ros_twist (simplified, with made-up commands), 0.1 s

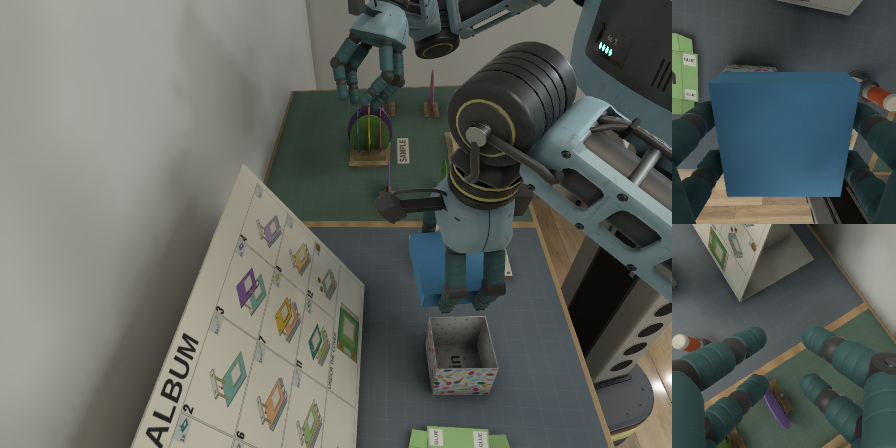R 464 -136 261, 44 37 -82, 65 -76 0, 21, tips 19 -19 131, 19 19 131, -19 19 131, -19 -19 131. L 443 179 215, 1 -16 -99, -16 -97 16, 77, tips 19 46 131, 19 -47 131, -19 -47 132, -19 47 132. Base. Camera 612 460 600, -10 -70 -71, -97 22 -8

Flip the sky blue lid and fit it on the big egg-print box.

right_twist: {linear: {x: 0.000, y: 0.000, z: 0.000}, angular: {x: 0.00, y: 0.00, z: 0.00}}
right_gripper: {position: 0.022}
right_thumb: {thumb_x: 0.000, thumb_y: 0.000, thumb_z: 0.000}
right_index: {index_x: 0.000, index_y: 0.000, index_z: 0.000}
right_middle: {middle_x: 0.000, middle_y: 0.000, middle_z: 0.000}
right_ring: {ring_x: 0.000, ring_y: 0.000, ring_z: 0.000}
left_twist: {linear: {x: -0.014, y: 0.040, z: -0.037}, angular: {x: 0.41, y: 0.00, z: -0.23}}
left_gripper: {position: 0.062}
left_thumb: {thumb_x: 0.000, thumb_y: 0.000, thumb_z: 0.000}
left_index: {index_x: 0.000, index_y: 0.000, index_z: 0.000}
left_middle: {middle_x: 0.000, middle_y: 0.000, middle_z: 0.000}
left_ring: {ring_x: 0.000, ring_y: 0.000, ring_z: 0.000}
cmd_vel: {linear: {x: 0.000, y: 0.000}, angular: {z: 0.00}}
